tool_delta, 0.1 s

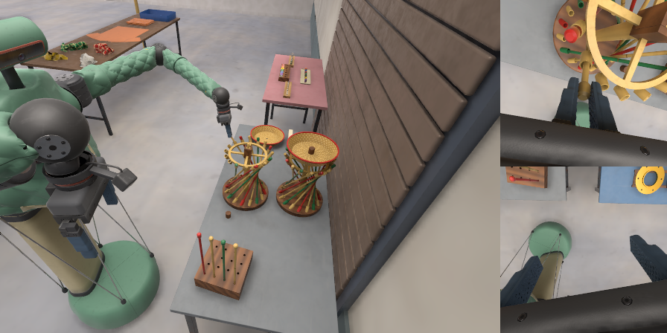R -259 421 300, 0 100 0, 8 0 -100, 110. L -66 797 1167, 23 95 -21, -2 -21 -98, 15. Base. Camera 1868, 4 66 75, 100 -5 0

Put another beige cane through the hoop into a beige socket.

R501500500500500500500 L501500503500500500493 B500500500
